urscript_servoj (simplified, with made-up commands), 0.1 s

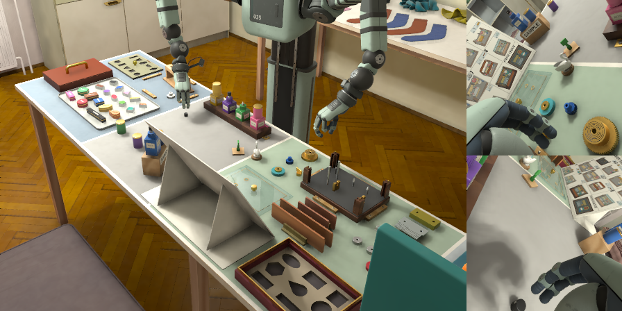R joints 118 24 7 121 -16 22 -66, 434 -157 49, 1 0 -100, 75 66 1, 26, tips 12 20 105, 20 58 106, 5 59 106, -8 34 55. L joints 140 42 -33 105 -33 -15 -77, 420 413 111, -1 0 -100, -81 59 1, 25, tips 13 -20 104, 20 -59 106, 5 -58 105, -8 -34 55. Torso joints 744. Base. Camera 1724 952 942, -68 -47 -56, -57 82 0
right: servoj([2.0593, 0.4237, 0.1305, 2.1039, -0.2761, 0.3850, -1.1535])
right: rq_move(173)
right: set_thumb([0.012, 0.020, 0.105])
right: set_index([0.020, 0.058, 0.106])
right: set_middle([0.005, 0.059, 0.106])
right: set_ring([-0.008, 0.034, 0.055])
left: servoj([2.4465, 0.7362, -0.5676, 1.8321, -0.5715, -0.2676, -1.3417])
left: rq_move(175)
left: set_thumb([0.013, -0.020, 0.104])
left: set_index([0.020, -0.059, 0.106])
left: set_middle([0.005, -0.058, 0.105])
left: set_ring([-0.008, -0.034, 0.055])
set_torso([0.744])
set_base([0.000, 0.000, 0.0000])

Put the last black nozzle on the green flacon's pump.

right: servoj([2.0203, 0.4106, 0.1447, 2.0678, -0.2790, 0.3875, -1.1472])
right: set_thumb([0.012, 0.021, 0.105])
left: servoj([2.4458, 0.7363, -0.5667, 1.8310, -0.5713, -0.2682, -1.3411])
left: rq_move(176)
left: set_index([0.020, -0.059, 0.105])
set_base([0.000, 0.000, -0.0001])
